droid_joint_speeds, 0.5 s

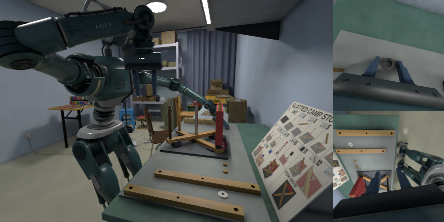R joints 115 68 -93 111 116 -100 -56, 377 -281 336, -6 18 -98, -97 -24 2, 43. L joints 75 46 -108 53 -94 21 18, 666 425 26, 64 0 -77, 0 -100 0, 48. Torso joints 424. Base. Camera 607 -764 375, -31 93 -19, 95 31 -3

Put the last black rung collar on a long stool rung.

[0.00, 0.00, 0.00, 0.00, 0.00, 0.00, 0.00, 0.61, 0.00, 0.00, 0.00, 0.00, 0.00, 0.00, 0.00, 0.93, 0.000, 0.000, 0.000, 0.000]
